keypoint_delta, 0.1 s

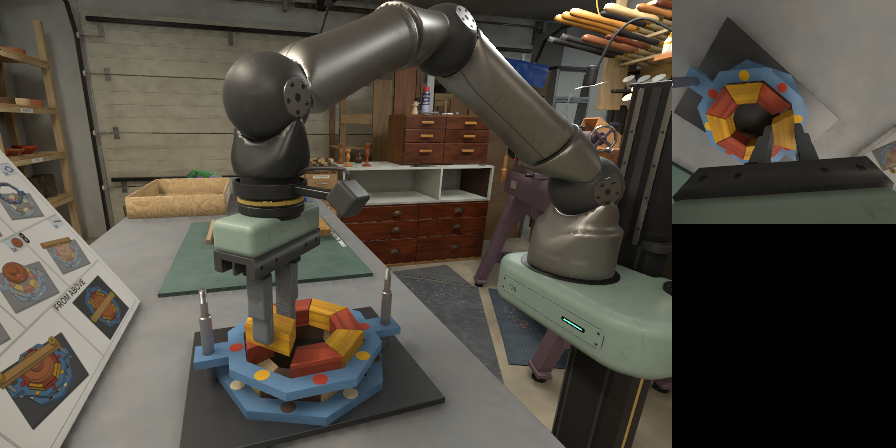R -62 200 332, 0 100 0, -46 0 -89, 29. Base. Camera 293, 0 27 96, 100 -1 0

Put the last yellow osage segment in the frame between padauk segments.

R500504500495500491505500511 B500500500
